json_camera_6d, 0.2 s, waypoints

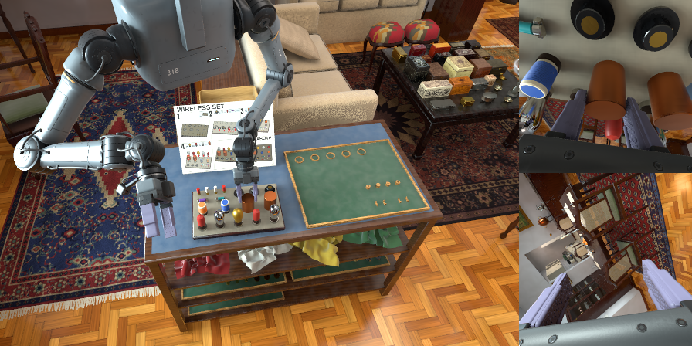R -232 140 855, 24 95 -21, 14 18 97, 94. L -46 99 1411, 6 94 34, 99 -9 9, 50. Base. Camera 2030, 0 -66 -75
{"right": {"position": [-0.232, 0.140, 0.855], "rotation": [-0.961, 0.260, 0.089, 0.139, 0.179, 0.974], "gripper": 0.094}, "left": {"position": [-0.046, 0.099, 1.411], "rotation": [-0.112, -0.333, 0.936, 0.992, -0.091, 0.086], "gripper": 0.050}, "base": [0.000, 0.000, 0.000]}

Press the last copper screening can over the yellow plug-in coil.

{"right": {"position": [-0.232, 0.140, 0.854], "rotation": [-0.961, 0.261, 0.089, 0.139, 0.179, 0.974], "gripper": 0.094}, "left": {"position": [-0.046, 0.097, 1.411], "rotation": [-0.111, -0.337, 0.935, 0.992, -0.088, 0.087], "gripper": 0.064}, "base": [0.000, 0.000, 0.000]}
